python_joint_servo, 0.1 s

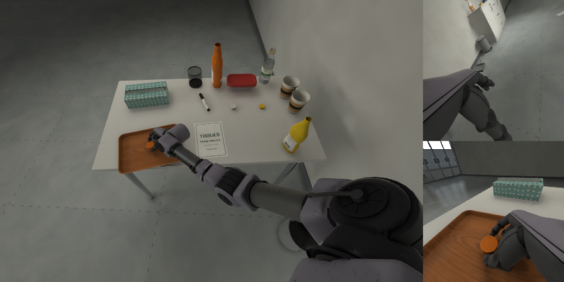R joints 33 2 51 14 -38 40, 704 -244 752, 28 56 -78, 83 -55 -9, 21, tips 15 21 124, 22 69 125, 5 45 62, -12 43 56, -28 40 51. L joints 1 36 79 -157 113 -17, 292 461 690, 8 5 -100, 98 -18 6, 96, tips 15 12 123, 26 -105 124, 5 -106 125, -16 -106 122, -40 -102 103. Torso joints 426. Base. Head -53 58. Camera 201 -55 1524, 32 -42 -85, -80 -60 0
right.servo_j([0.578, 0.037, 0.897, 0.247, -0.669, 0.705])
right.gripper.move(0.021)
right.move_thumb(0.015, 0.021, 0.124)
right.move_index(0.022, 0.069, 0.125)
right.move_middle(0.005, 0.045, 0.062)
right.move_ring(-0.012, 0.043, 0.056)
right.move_little(-0.028, 0.040, 0.051)
left.servo_j([0.011, 0.632, 1.385, -2.733, 1.971, -0.304])
left.gripper.move(0.096)
left.move_thumb(0.015, 0.012, 0.123)
left.move_index(0.026, -0.105, 0.124)
left.move_middle(0.005, -0.106, 0.125)
left.move_ring(-0.016, -0.106, 0.122)
left.move_little(-0.040, -0.102, 0.103)
torso.move(0.426)
base.move(0.000, 0.000, 0.000)
head.move(-0.923, 1.018)

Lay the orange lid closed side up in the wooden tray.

right.servo_j([0.583, 0.036, 0.878, 0.249, -0.654, 0.701])
right.gripper.move(0.007)
right.move_thumb(0.015, 0.022, 0.124)
right.move_index(0.022, 0.068, 0.125)
right.move_little(-0.028, 0.041, 0.051)
